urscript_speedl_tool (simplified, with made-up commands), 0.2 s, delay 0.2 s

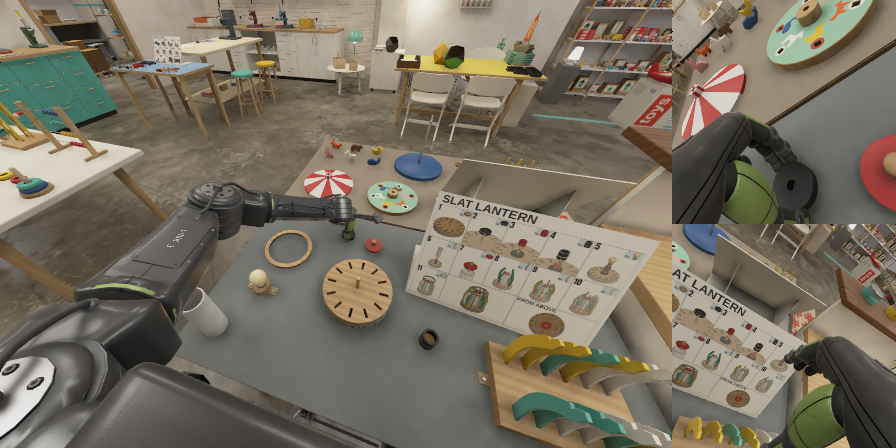R 422 215 133, 0 100 1, 53 -1 85, 96, tips 15 -12 123, 21 106 124, 4 106 125, -13 107 122, -28 104 102. L 44 596 543, 0 100 2, -20 2 -98, 43, tips 14 -9 124, 24 -67 126, 6 -66 125, -10 -40 63, -21 -39 57. Base. Head 17 46. Camera 1411, 0 72 70, 100 0 0

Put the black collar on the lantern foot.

right: speedl(in_tool([0.000, 0.000, 0.000, 0.00, 0.00, 0.00]), a=5)
right: rq_move(0)
right: set_thumb([0.000, 0.000, 0.000])
right: set_index([0.000, 0.000, 0.000])
right: set_middle([0.000, 0.000, 0.000])
right: set_ring([0.000, 0.000, 0.000])
right: set_little([0.000, 0.000, 0.000])
left: speedl(in_tool([0.024, 0.147, -0.130, -0.05, 0.01, 0.00]), a=5)
left: rq_move(182)
left: set_thumb([-0.004, 0.024, 0.001])
left: set_index([-0.002, -0.013, 0.002])
left: set_middle([0.001, -0.005, 0.001])
left: set_ring([0.000, 0.000, -0.008])
left: set_little([0.000, 0.000, 0.000])
set_base([0.000, 0.000, 0.00])
set_head([0.00, 0.00])
